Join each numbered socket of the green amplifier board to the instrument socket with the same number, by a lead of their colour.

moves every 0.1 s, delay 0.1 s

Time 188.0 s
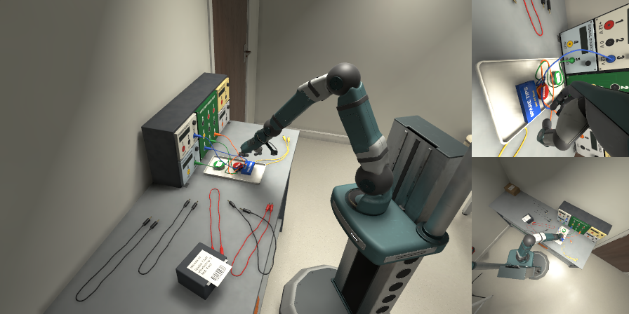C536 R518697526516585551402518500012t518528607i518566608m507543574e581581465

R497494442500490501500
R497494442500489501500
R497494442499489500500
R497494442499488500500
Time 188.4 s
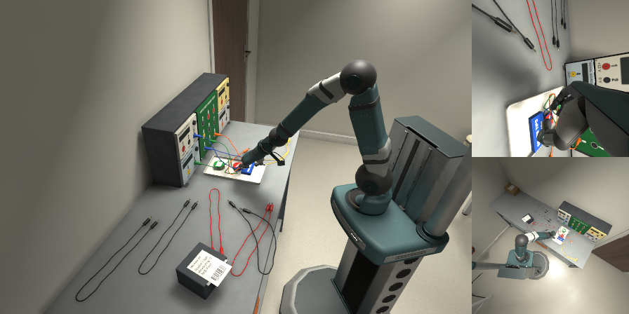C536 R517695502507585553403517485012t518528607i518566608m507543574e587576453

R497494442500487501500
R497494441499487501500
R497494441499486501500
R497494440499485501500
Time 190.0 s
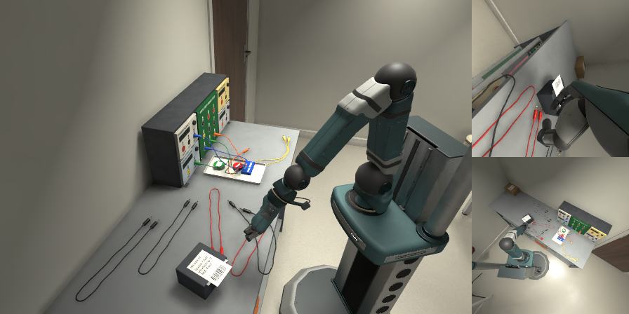C536 R512684404461585536448512415012t518528607i518566608m507543574e602570432

R499496463499492500500
R500498474499495500500
R501499485
R501499494499499500500
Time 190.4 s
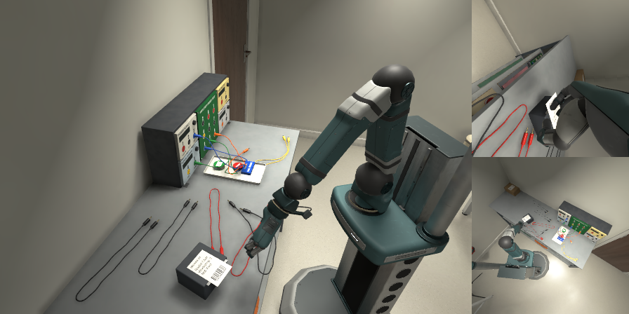C536 R512683391458585531457512410012t518528607i518566608m507543574e600571429

hold
R500500499
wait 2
B500500498
B500500495
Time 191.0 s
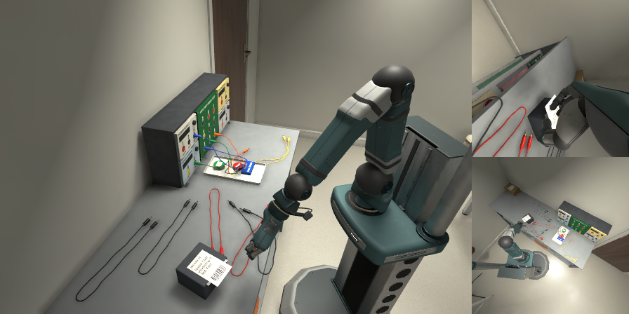C536 R512683390457585531458511410012t518528607i518566608m507543574e600571429

B500500490
R500500500 B500500484
B500500479
B500500474
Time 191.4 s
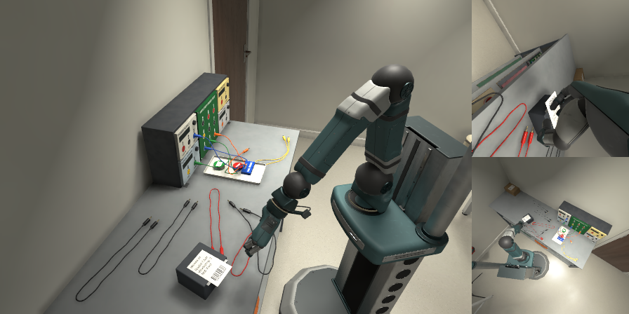C536 R510683393458585532455511411012t518528607i518566608m507543574e599571430

B500500469
B500500464
R500500501 B500500460
B500500456
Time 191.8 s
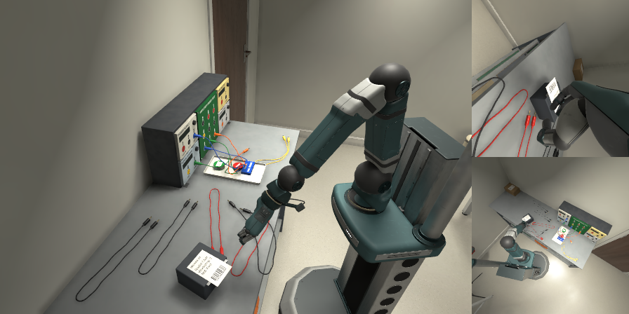C536 R507683404461585536447511416012t518528607i518566608m507543574e599571432

B500500451
B500500446
R499500501 B500500442
B500500439
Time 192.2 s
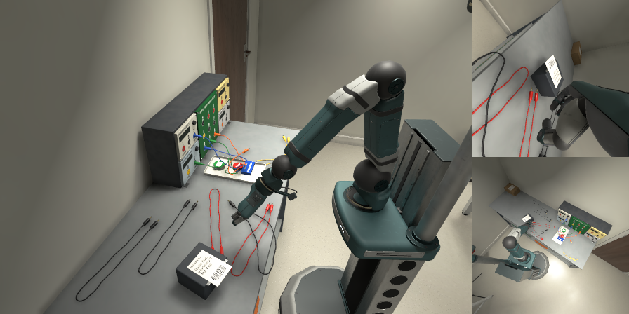C536 R503683423467585541435511425012t518528607i518566608m507543574e598571437

R500500501500500500500 B500500435
B500500432
B500500429
B500500426
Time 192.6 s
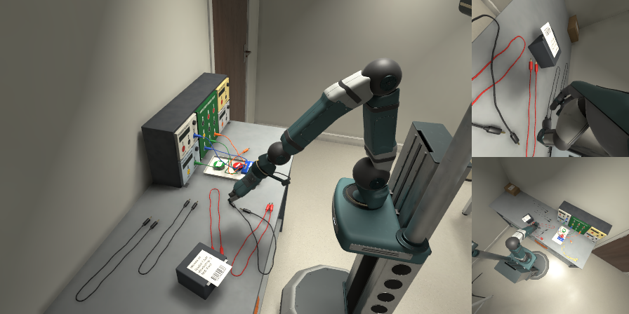C536 R502683448476585547422511439012t518528607i518566608m507543574e598571443

B500500424
B500500421
B500500420
B500500418
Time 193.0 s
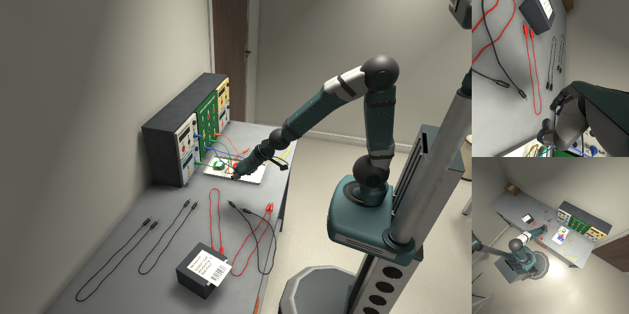C536 R507683477487585551410511459012t518528607i518566608m507543574e600571450

B500500416
B500500415
B500500415
B500500414
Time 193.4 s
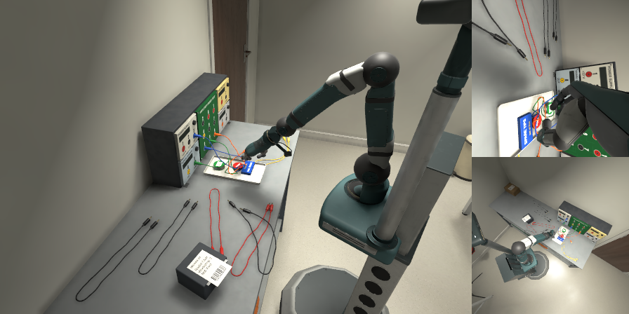C536 R521683506501585553402511483012t518528607i518566608m507543574e603571457

B500500415
B500500415
B500500415
B500500417
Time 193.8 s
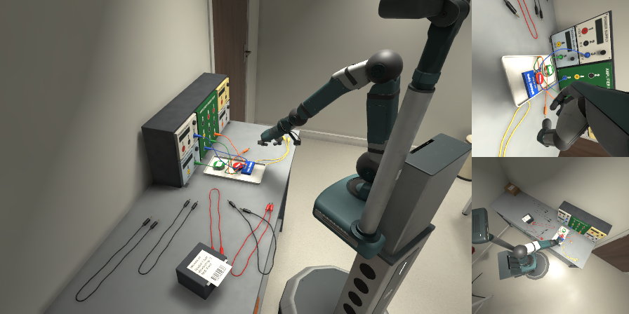C536 R542683532514585551401511509012t518528607i518566608m507543574e609571463

B500500418
B500500419
B500500421
B500500424
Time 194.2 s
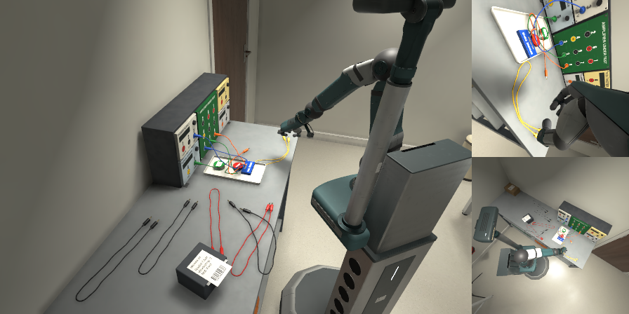C536 R568683551527585545406511533012t518528607i518566608m507543574e615571467

B500500426
B500500429
B500500433
B500500436
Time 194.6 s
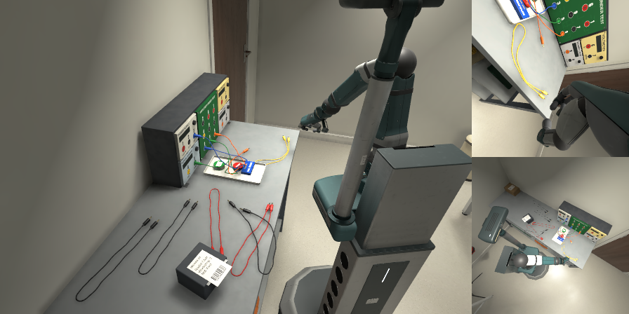C536 R595683561536585538417511554012t518528607i518566608m507543574e622571469

B500500439
B500500443
R500500500 B500500447
B500500451
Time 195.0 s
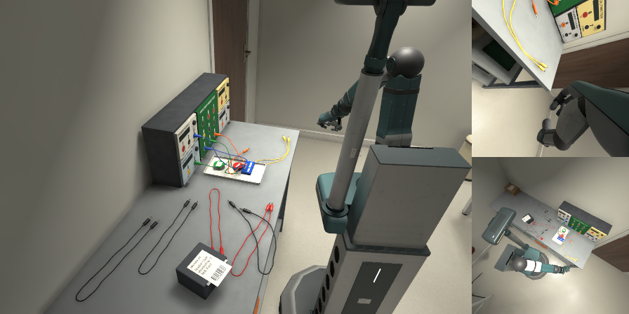C536 R619683565543585531428511569012t518528607i518566608m507543574e628571470

B500500455
B500500460
B500500465
B500500470
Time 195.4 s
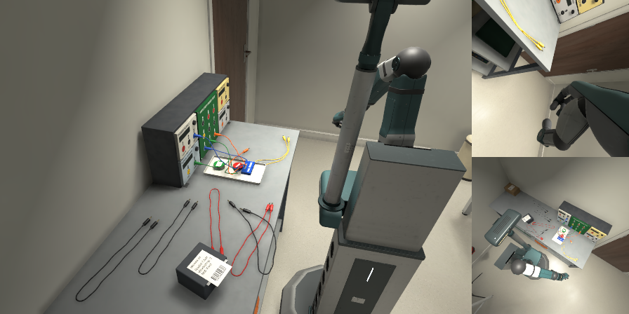C536 R636683566547585524438511578012t518528607i518566608m507543574e632571470

R500500500 B500500475
B500500480
B500500485
R499499500 B500500490
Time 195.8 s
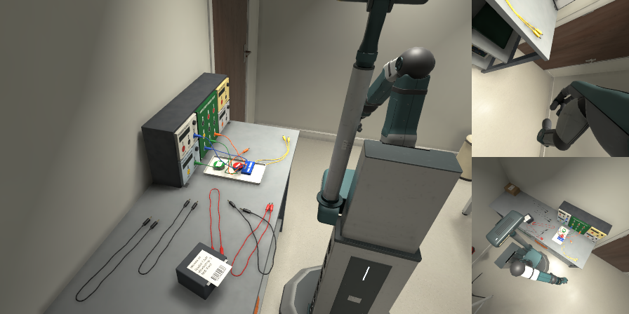C536 R646683565548585521445511583012t518528607i518566608m507543574e634571469

B500500495
B496500499
B487500500
B475500500
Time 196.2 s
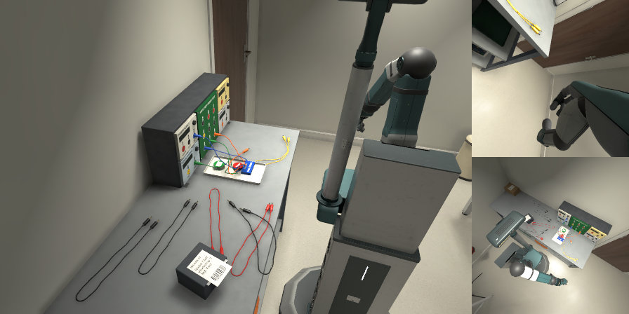C536 R648683564549585520446511584012t518528607i518566608m507543574e635571468

B464500500
B454500499
R500500499 B446500499
B440500499
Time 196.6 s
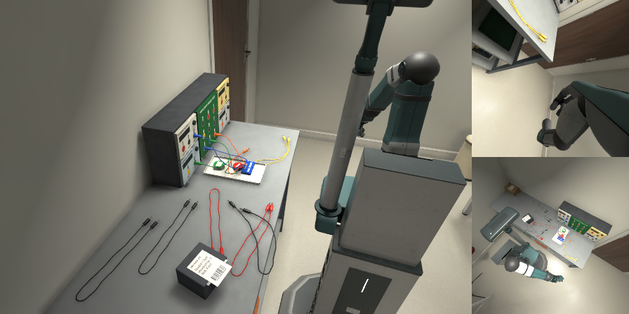C536 R644683550549585520446511584012t518528607i518566608m507543574e630571455

B437500499
B436500499
B437500499
B440500499
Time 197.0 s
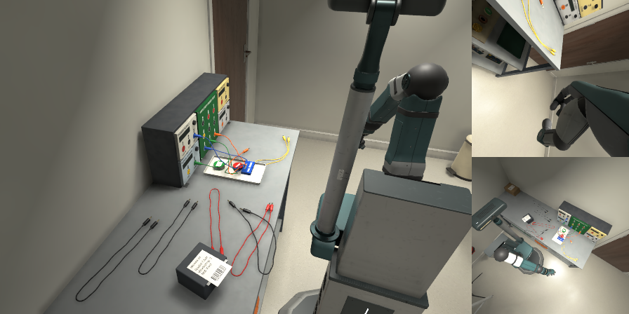C536 R635683524549585519447511584012t518528607i518566608m507543574e621571429

B445500499
B453500499
B463500499
B473500499
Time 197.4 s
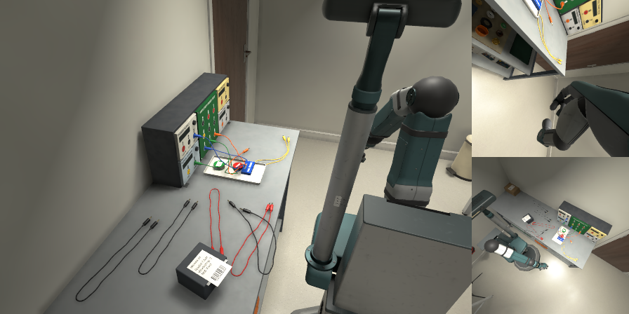C536 R627682501549585520447511584012t518528607i518566608m507543574e613571406

B484500500
hold
hold
hold
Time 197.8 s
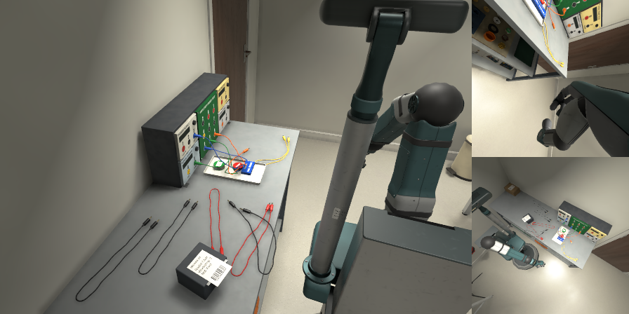C536 R624682493549585520447511584012t518528607i518566608m507543574e610571398

hold
hold
hold
R492501505500498500500
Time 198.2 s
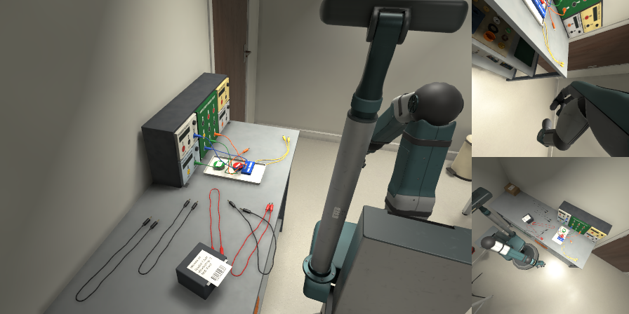C536 R624683494549585519447511584012t518528607i518566608m507543574e610571399

R483502509500496500500
R472503515501493500500
R463504521501491501500
R456505525501490501500
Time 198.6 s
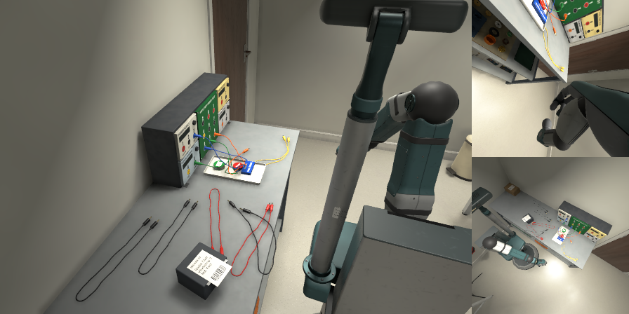C536 R618683498547585523442511581012t518528607i518566608m507543574e609571402

R451506527502490501500
R448506528502490501500
R447506528501490501500
R448506528501491501500
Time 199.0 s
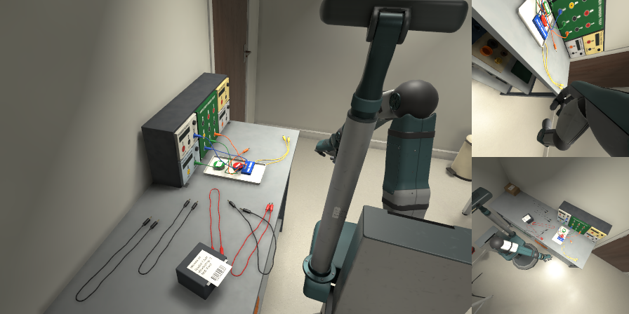C536 R598686510543585531430509571012t518528607i518566608m507543574e605575413

R447506528502492502500
R447506528502492502500
R447506528502492501500
R447506528502493501500
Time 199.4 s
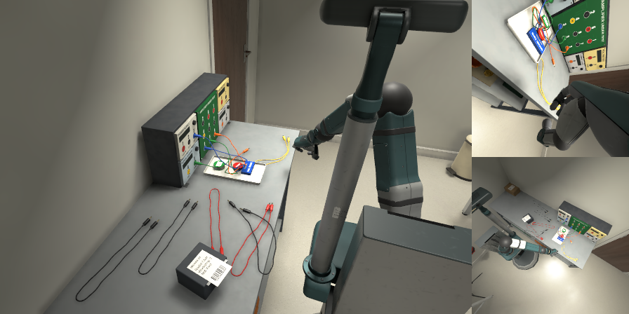C536 R576688523537585537422507562012t518528607i518566608m507543574e598581424

R448506528501494502500
R448506527501494502500
R448506528502494501500
R448506528502494502500
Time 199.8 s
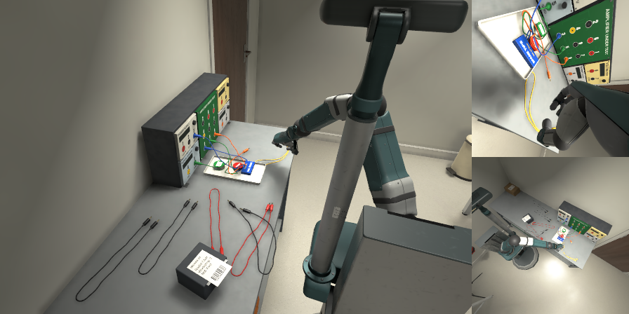C536 R554691536532585541416505554012t518528607i518566608m507543574e589590435

R448506528502495502500
R448505528501495502500
R449505528501496502500
R452505526502496502500
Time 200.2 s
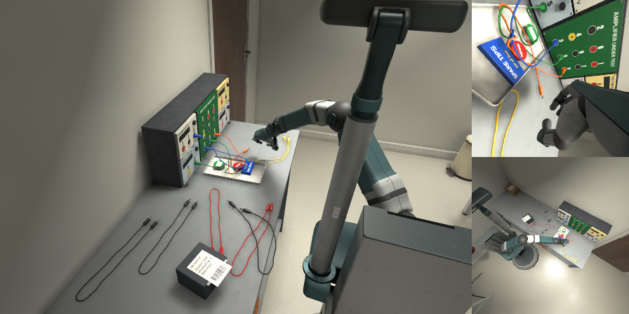C536 R532694549527585545412503548012t518528607i518566608m507543574e579604445

R456506524502496501500
R465510520501497501500
R473515515501498501500
R485518508
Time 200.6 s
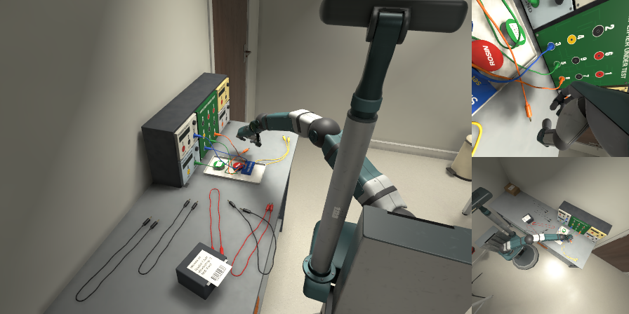C536 R514697559524585547410501543012t518528607i518566608m507543574e570623452

R495518502
R499510500
hold
hold
